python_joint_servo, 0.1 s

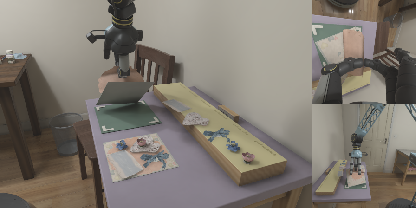R joints -10 38 -11 109 43 49 -137, 663 126 153, -10 41 -91, -22 88 42, 0, tips 0 -12 158, 30 94 177, 0 6 160, -30 94 176. Torso joints 557. Base. Camera 708 -638 373, 10 90 -42, 99 -10 1
arm.servo_j([-0.177, 0.671, -0.200, 1.894, 0.753, 0.856, -2.384])
arm.gripper.move(0.000)
arm.move_thumb(0.000, -0.012, 0.158)
arm.move_index(0.030, 0.094, 0.177)
arm.move_middle(0.000, 0.006, 0.160)
arm.move_ring(-0.030, 0.094, 0.176)
torso.move(0.557)
base.move(0.000, 0.000, 0.000)

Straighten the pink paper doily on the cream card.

arm.servo_j([-0.204, 0.659, -0.225, 1.908, 0.732, 0.819, -2.342])
arm.move_thumb(0.000, -0.007, 0.155)
arm.move_index(0.030, 0.095, 0.176)
arm.move_middle(0.000, -0.004, 0.154)
arm.move_ring(-0.030, 0.095, 0.176)
